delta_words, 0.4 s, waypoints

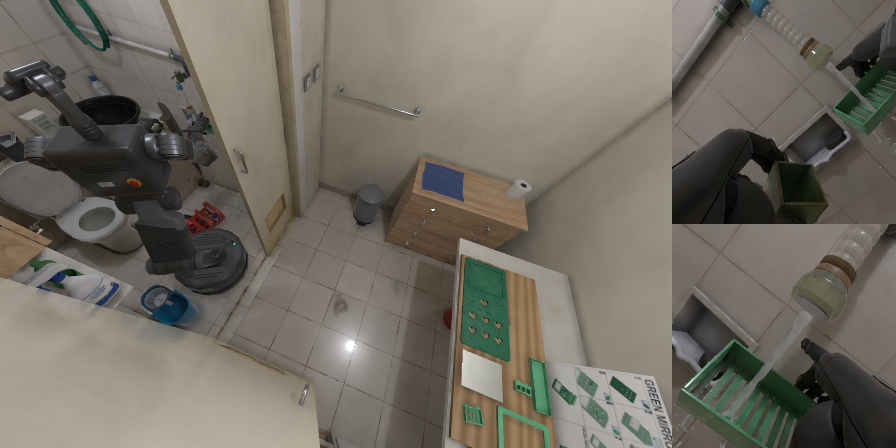R -851 1080 1457, -3 82 57, -4 -57 82, 96, tips 16 6 125, 26 145 95, 3 90 125, -13 89 121, -28 89 109. L -1094 1033 1336, 5 82 56, -28 56 -78, 42, tips 15 -17 124, 24 -74 125, 6 -75 125, -10 -43 56, -22 -41 51. Base. Camera 1964, 8 84 54, 100 -9 0

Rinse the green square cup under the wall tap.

R right 0 close 15t497521498i500501498m501488499r501491500l500501500 L right 0 close 15t503462488i498518495m500518494r500500500l500500500 B500500500
